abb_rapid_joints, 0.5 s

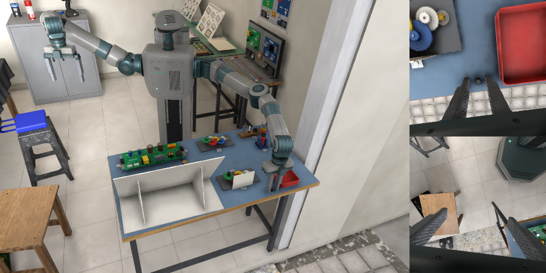R joints -2 121 28 110 -52 100 -148, 405 -446 343, 0 0 -100, 0 100 0, 128. L joints 95 41 -110 36 -74 83 -163, 747 564 15, 0 0 -100, -40 92 0, 32. Torso joints 577. Base. Camera 1703 266 1013, -80 -2 -60, -5 100 3
T_ROB_R: MoveAbsJ [-2.3,121.3,28.1,109.8,-51.5,99.7,-148.2], vmax, fine, tool0;
T_ROB_R: g_MoveTo 128.0;
T_ROB_L: MoveAbsJ [94.7,40.9,-110.3,36.5,-73.9,82.6,-162.6], vmax, fine, tool0;
T_ROB_L: g_MoveTo 32.3;
Set_torso [576.6];
Set_base [0.0,0.0,0.0];

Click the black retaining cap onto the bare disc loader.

T_ROB_L: MoveAbsJ [95.0,40.9,-110.3,36.4,-73.9,82.8,-162.6], vmax, fine, tool0;
T_ROB_L: g_MoveTo 0.3;
Set_base [0.1,0.0,0.0];
